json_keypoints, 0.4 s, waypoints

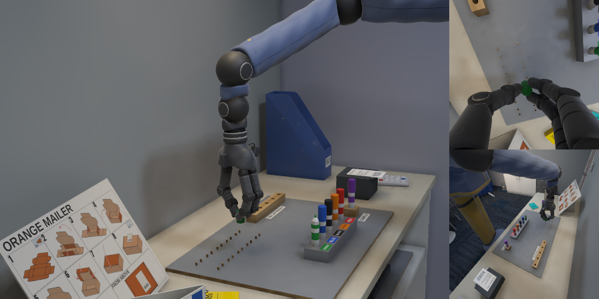R 816 -234 114, -3 4 -100, -81 58 5, 7, tips 0 -14 176, 15 15 177, -15 15 177. Base. Camera 586 1161 603, 18 -96 -23, -98 -18 -3
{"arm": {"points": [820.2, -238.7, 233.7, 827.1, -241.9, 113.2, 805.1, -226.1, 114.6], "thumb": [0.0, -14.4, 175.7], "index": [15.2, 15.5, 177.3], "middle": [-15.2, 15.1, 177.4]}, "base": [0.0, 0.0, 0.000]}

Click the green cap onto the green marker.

{"arm": {"points": [696.3, -212.7, 311.4, 698.8, -213.7, 191.0, 680.5, -205.8, 192.2], "thumb": [0.0, 2.3, 168.4], "index": [15.2, 2.8, 172.6], "middle": [-15.2, 2.7, 172.6]}, "base": [-0.1, 0.0, 0.000]}
